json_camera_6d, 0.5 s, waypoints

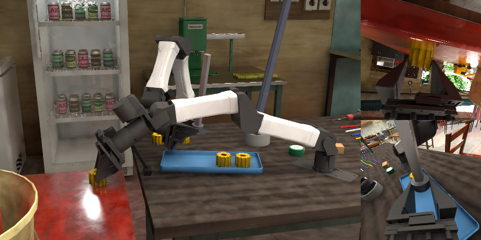R 57 25 1302, 87 34 -36, -47 30 -83, 37. L -231 154 1151, -82 57 -1, 21 30 -93, 58. Camera 509, 0 -96 -29
{"right": {"position": [0.057, 0.025, 1.302], "rotation": [0.172, -0.890, -0.423, -0.467, 0.305, -0.830], "gripper": 0.037}, "left": {"position": [-0.231, 0.154, 1.151], "rotation": [0.525, 0.769, 0.365, 0.214, 0.295, -0.931], "gripper": 0.058}}

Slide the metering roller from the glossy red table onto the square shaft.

{"right": {"position": [0.057, 0.026, 1.302], "rotation": [0.172, -0.890, -0.423, -0.467, 0.305, -0.830], "gripper": 0.027}, "left": {"position": [-0.223, 0.149, 1.151], "rotation": [0.540, 0.759, 0.364, 0.215, 0.293, -0.931], "gripper": 0.046}}
